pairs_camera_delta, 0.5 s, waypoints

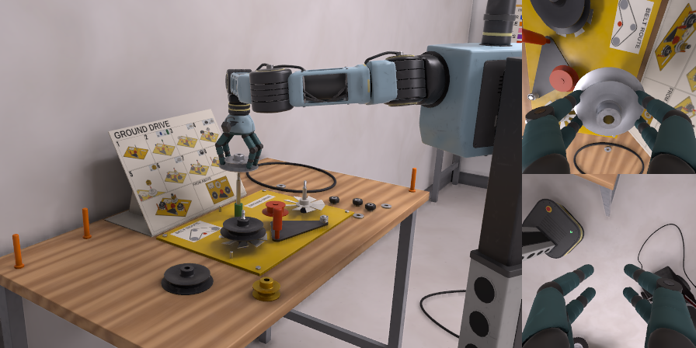R 735 -77 1762, -2 95 30, 27 -28 92, 39, tips 19 -28 131, 19 28 131, -19 28 131, -19 -28 131. L -62 -37 1543, -2 95 31, -91 -14 38, 64, tips 19 40 130, 19 -41 131, -19 -41 131, -19 40 131. Base. Camera 608, 2 -95 -30

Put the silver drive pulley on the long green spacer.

R: position x=+0 y=+0 z=+0 index index_x=+0 index_y=+0 index_z=+0 middle middle_x=+0 middle_y=+0 middle_z=+0 ring ring_x=+0 ring_y=-1 ring_z=+0 | L: position x=-2 y=+46 z=+15 rotation rx=+0.1 ry=+0.0 rz=+0.0 grip=-15 thumb thumb_x=-1 thumb_y=-22 thumb_z=-3 index index_x=+2 index_y=+37 index_z=-9 middle middle_x=+2 middle_y=+38 middle_z=-10 ring ring_x=+2 ring_y=-37 ring_z=-9
